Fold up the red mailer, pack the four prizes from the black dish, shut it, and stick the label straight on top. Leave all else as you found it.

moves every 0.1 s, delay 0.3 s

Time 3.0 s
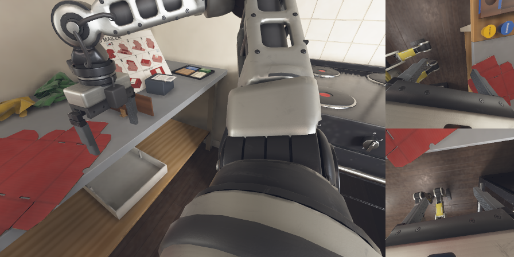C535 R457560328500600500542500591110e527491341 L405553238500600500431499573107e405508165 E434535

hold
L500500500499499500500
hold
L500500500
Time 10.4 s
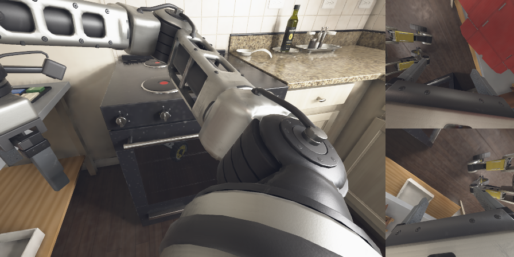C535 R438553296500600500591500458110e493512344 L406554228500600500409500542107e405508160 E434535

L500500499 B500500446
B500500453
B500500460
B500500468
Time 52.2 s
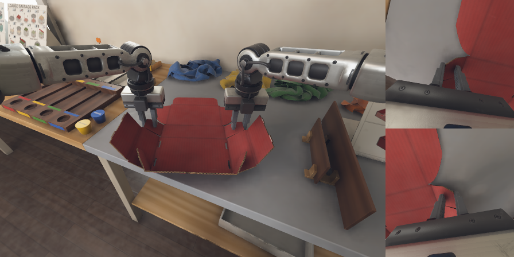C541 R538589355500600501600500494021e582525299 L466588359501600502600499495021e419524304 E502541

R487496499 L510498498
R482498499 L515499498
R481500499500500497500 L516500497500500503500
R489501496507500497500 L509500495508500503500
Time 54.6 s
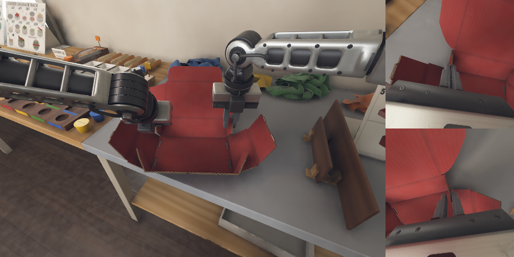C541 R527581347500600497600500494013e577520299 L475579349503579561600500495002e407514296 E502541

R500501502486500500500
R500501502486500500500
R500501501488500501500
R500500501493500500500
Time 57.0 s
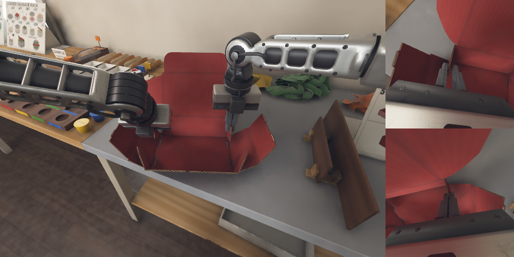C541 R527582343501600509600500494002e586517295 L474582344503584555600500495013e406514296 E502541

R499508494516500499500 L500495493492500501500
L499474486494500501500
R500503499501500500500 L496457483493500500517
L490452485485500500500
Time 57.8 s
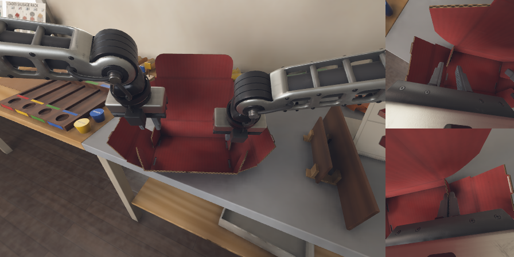C541 R527585339502590545600501495002e591515292 L472566335503595531600499494045e402507291 E502541

L470512505498505477500
L483510503499502488500
hold
hold
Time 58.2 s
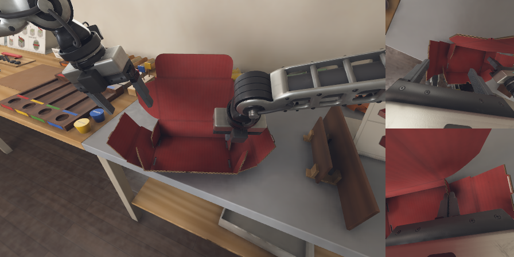C541 R527585339502590545600500495002e591515292 L460559336537591518593464488094e385517277 E502541

L500501500
hold
hold
L505518504500500498505
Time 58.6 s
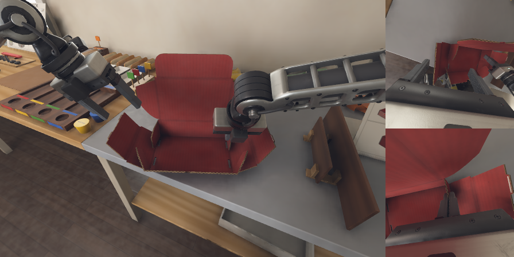C541 R527585339502590544600501495002e591515292 L458560336543589517590459487094e384518276 E502541

R500503501500500499500 L511535507500501496500
R500503501501499499500 L516541508500500496500
R500503501 L518536507500500497497
R500503502501500500500 L520532507e511507515
R499503502501500500500 L521528507500500500488
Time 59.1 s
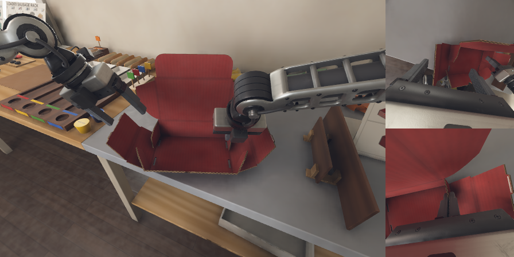C541 R527585339502589545600500495002e591515292 L461569338546587516589456486099e385523278 E502541

L516516504
L510504502500500501487
L506499501500498509500
L506500501501497518488
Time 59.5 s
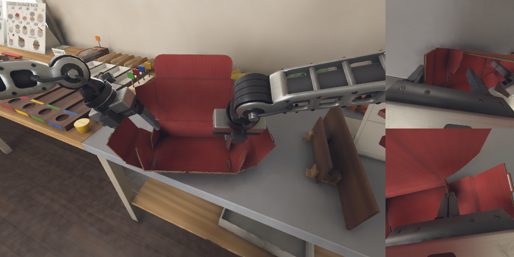C541 R526585339502589546600500495002e591515292 L469582341547587516588455487084e390525285 E502541

L507500502501496522500
L507501502501495522488
L507500502502495521500
L507501501502496518475e533482516
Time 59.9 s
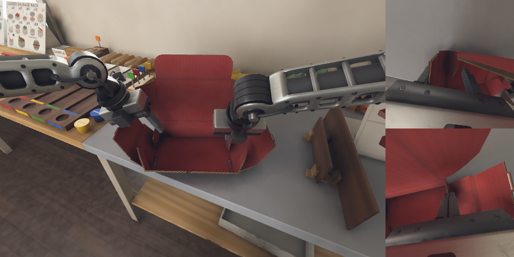C541 R527585340502588547600500495002e591515292 L471582341530594518595471489060e398519291 E502541

L504499501501498510500
L502501500500500503475
hold
hold
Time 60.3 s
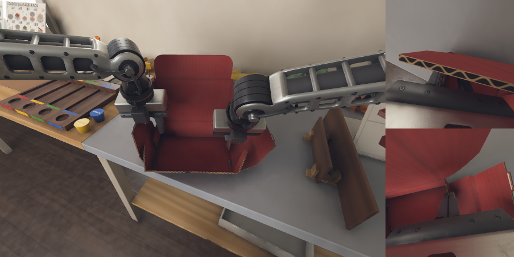C541 R527585340502588547600500495002e591515292 L474580342502598521600499496024e411512298 E502541

hold
hold
L500503500
R500502501499499500514
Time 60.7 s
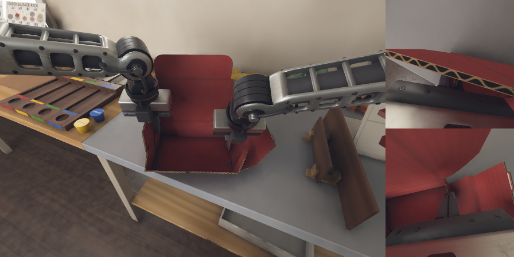C541 R527585339502588547600500495002e591515292 L474580342501598520600500496005e411512298 E502541

hold
R500502501
hold
R500498500
R500481492498501500500
R501463484496503500500
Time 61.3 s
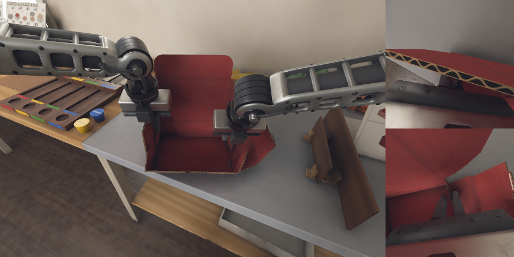C541 R526586339501588547600500496016e591515292 L474580342501598520600499496005e411512298 E502541

R505460477489512503500
R510468473482522506500
R513474473479529507500
R513478473478531508510e506491492 L499504500
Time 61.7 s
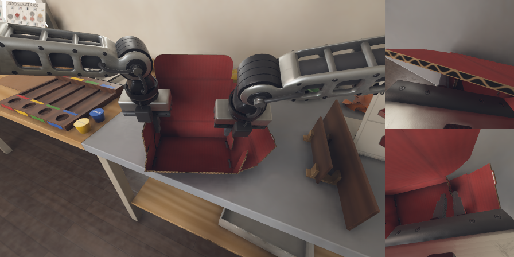C541 R527574333503592540599502489016e593509289 L474580342502598520600499496005e411512298 E502541

R514482476480532509500
R516486480483533510524
R518490485487535511500
R519492488490536512520
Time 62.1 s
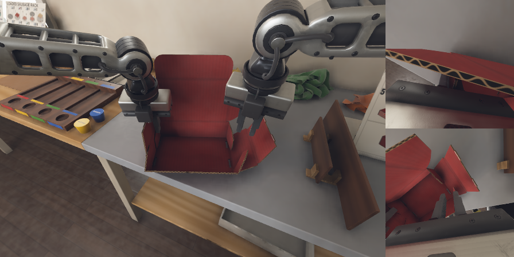C541 R533564322502599510584504447026e596505285 L474580342502598520600499496005e411512298 E502541

R520494491492536512500
R521497493493536512521e528507472
R522500494494536512500
R523505495495534512515
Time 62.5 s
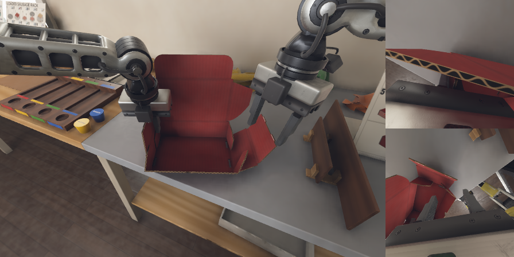C541 R541560316485599497545504411062e608509277 L474580342502598520600499496005e410512298 E502541

R522521497496523511500
R519535498497512509500
R512527499499505505500
R504510500
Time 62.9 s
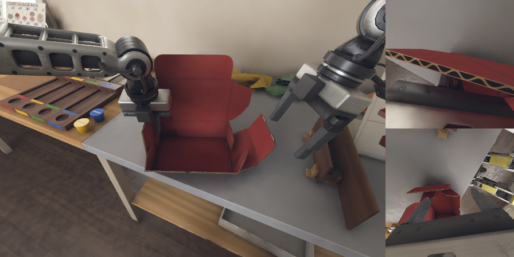C541 R550563314468595501500501400098e619515263 L474580342502598520600499496005e410512298 E502541

R500501500
hold
hold
hold
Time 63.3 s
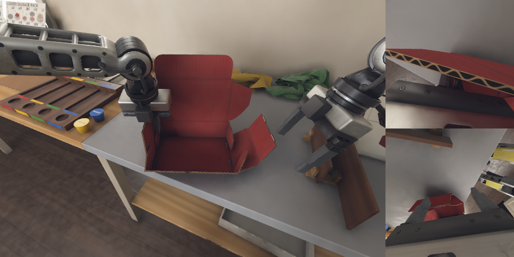C541 R553570313463593502495500400098e622519259 L474580342502598520600499496005e410512298 E502541

R490520502500500502500
R480540502500500504500
R474545502e491507519
R474536502
R482520501
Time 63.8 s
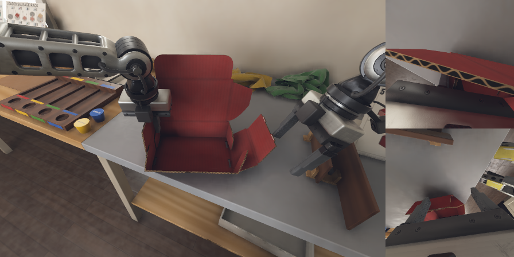C541 R549579314461592502495500400098e621522262 L474580342502598520600499496005e410512298 E502541

R490506500500500499500
R493494501500500494500
R492489501500500488500
R489488501499502485500
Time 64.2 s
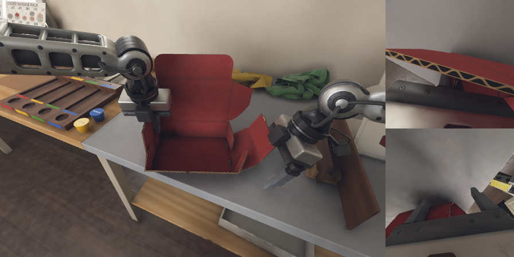C541 R541588314461592502495500400098e617522269 L474580342502598520600499496005e410512298 E502541

R486489500499505485500
R484491501500508485500
R483493501501510485503
R481495501502511487500
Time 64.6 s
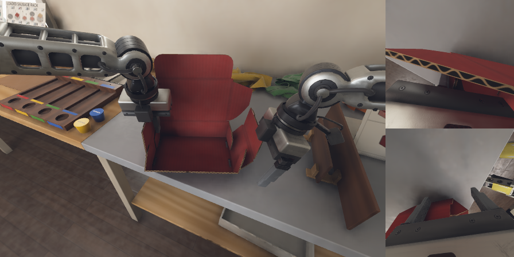C541 R537584314477597501493500400098e612517275 L474580342502598520600499496005e410512298 E502541

R481497502502511490482
R487498505501511494500
R493498509501512498468
R497499511503512499500
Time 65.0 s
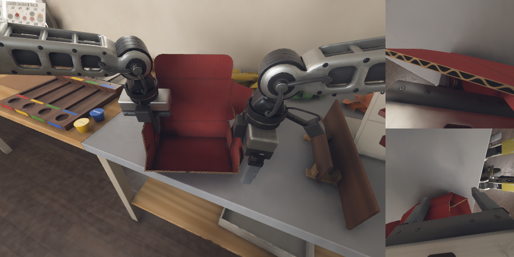C541 R529581315499600505477505403101e595508287 L474580342502598520600499496005e411512298 E502541

R498498511506510498495
R499496509511509496500
R499494506516507494504e487481499
R499493504520504491500
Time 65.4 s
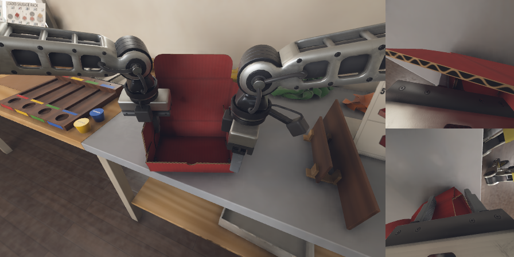C541 R527580318505600509461510408064e590506290 L474580342502598521600499496005e410512298 E502541

R498493503522500490500
R496495502516494494500
R493498502508487498496
R491500503503483499500
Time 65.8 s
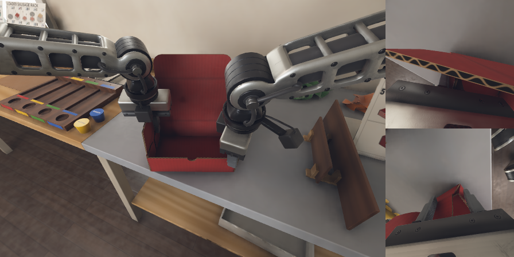C541 R527578320518592534458538417064e582498290 L474580342502598521600499497005e410512298 E502541

R490501502502480499496
R489501502501478500500
R489502502499477501500
R489503501496476501500
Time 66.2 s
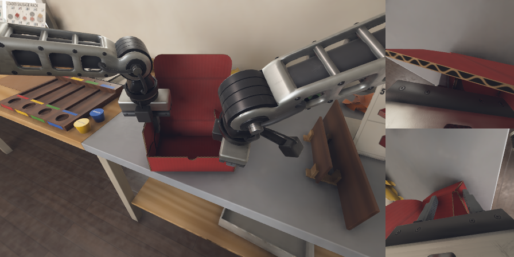C541 R524577320512589545479546414058e582497290 L474580342502598521600499497005e410512298 E502541

R490503500494477500500e511503496
R494502500495485500500
R498501500498494500500
hold
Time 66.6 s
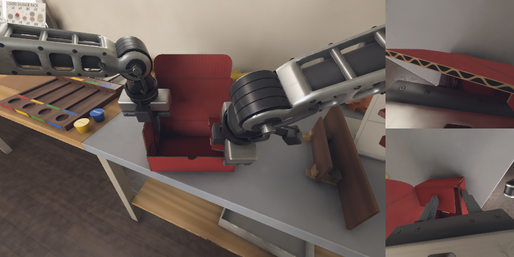C541 R520578321496591542508542410058e587499288 L474580342502598521600499497005e410512298 E502541

hold
R496504500495490499505
R493508500489482497500
R493512500484483495500
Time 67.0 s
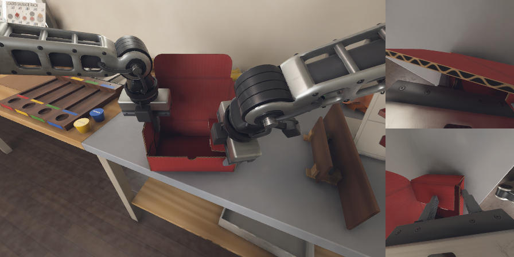C541 R519578321494591540513541410058e588499288 L474580342502598521600499497005e410512298 E502541

R495514499481488494500
R497515499483495495500
R500515500487502496497
R503514500490507496500
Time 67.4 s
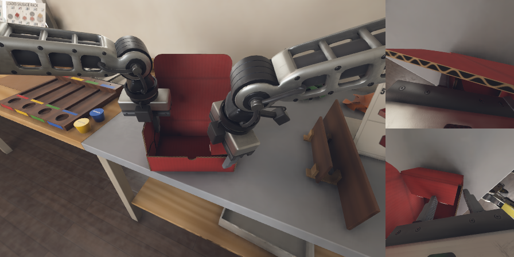C541 R517581321492597523533524409063e587502289 L474580342502598521600499497005e410512298 E502541

R505511499492508497500
R506506497494503498500
R507501496497496498514
R508499497499488499500 L500504499500501501500
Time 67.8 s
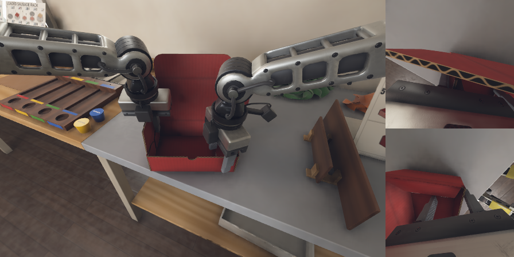C541 R517587320498600504531505405063e582507294 L474580342502598521600499497005e411512297 E502541

R510499500500482500520
R511500502499479500500
R510500503499478499505e506501498
R507500506500477499500e503501499
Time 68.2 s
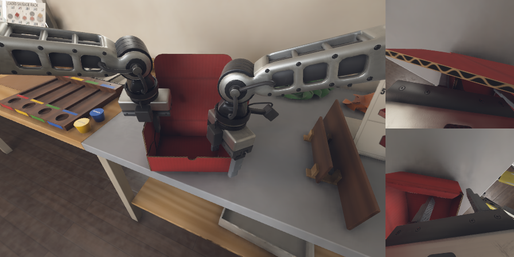C541 R521587319499600501544501410083e584508293 L474580342502598521600499497005e411512298 E502541

R505500510500477500493e502503500
R505500512500477500500
R504499513500477500489
R502500512500478500500
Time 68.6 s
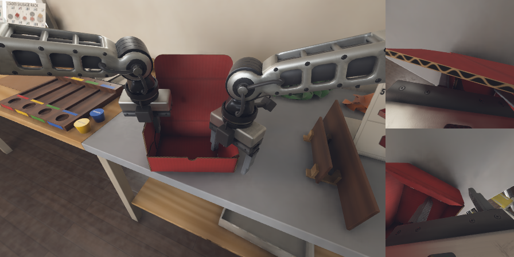C541 R524587321500600500569500427088e586509293 L474580342502598521600499496005e411512298 E502541

R501500512500479499490
R499500513500479499500
R499500513501480500489
R498501512507482499500
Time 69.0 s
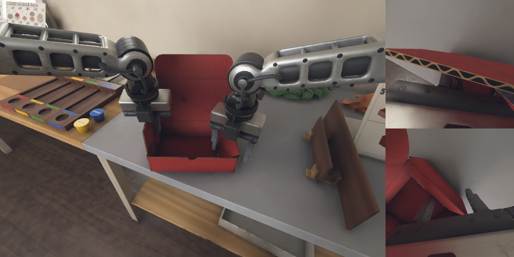C541 R525587326500600500590500457064e586512294 L474580342502598521600499496005e411512298 E502541

R498500511513484498493
R498499510516486497500
R499500511517488497493e500490497
R499500510518492498500
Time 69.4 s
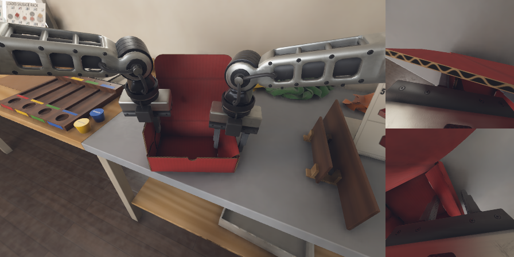C541 R524586331500600509599501484047e585512294 L474580342502598521600499496005e411512298 E502541

R500500509520497499500
R501500508521500499500
R501500508522501499500
R502501510525500499500
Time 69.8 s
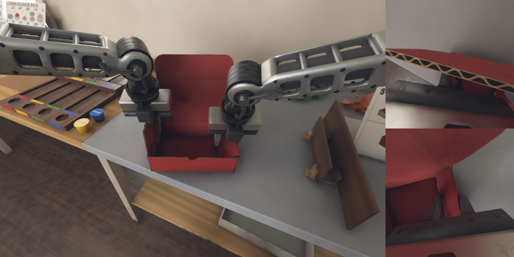C541 R524586336501593536600500496040e586509293 L474580342502598521600499496005e411512298 E502541

R502501511527500499494
R500500508518500500500
R500500503507500500476
R504501500
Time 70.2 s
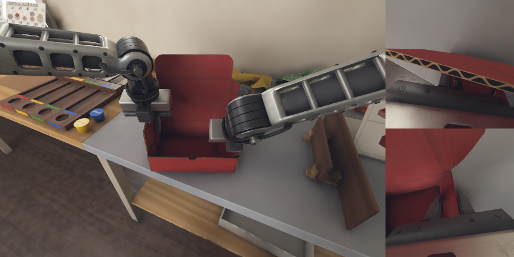C541 R524586339503575566600500496034e585510294 L474580342502598521600499496005e411512298 E502541

R504503498
R504503498500500499493
hold
hold
